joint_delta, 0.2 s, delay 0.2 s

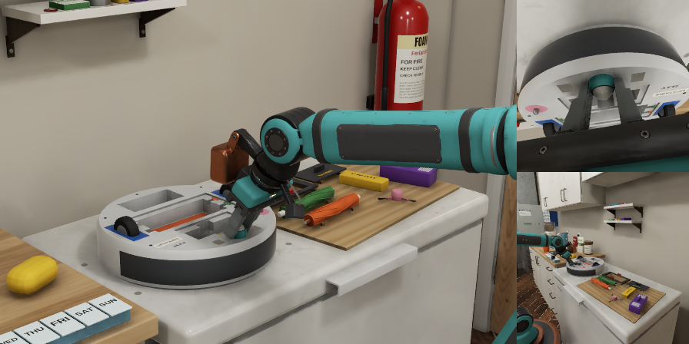R joints -5 -29 129 0 49 0, 476 33 91, 52 4 -86, -8 100 0, 29. Camera -509 1039 684, 64 -69 -33, -73 -68 1

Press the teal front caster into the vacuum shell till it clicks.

R500501496500508500471
